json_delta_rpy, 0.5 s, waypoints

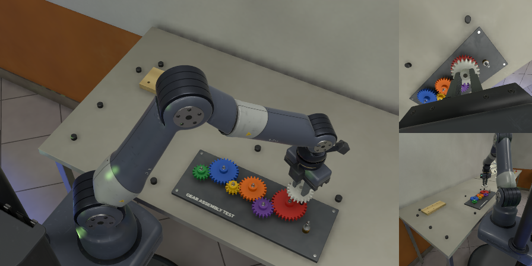R 379 -382 120, 1 0 -100, -44 -90 -1, 21. Base. Camera -330 -480 1177, 54 30 -78, 49 -87 0

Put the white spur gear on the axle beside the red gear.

{"arm": {"position": {"x": -47.7, "y": -49.7, "z": -26.5}, "rotation": {"roll": -0.4, "pitch": 0.1, "yaw": -2.8}, "grip": 0.00}, "base": {"forward": -0.1, "left": 0.0, "turn_left": 0.0}}
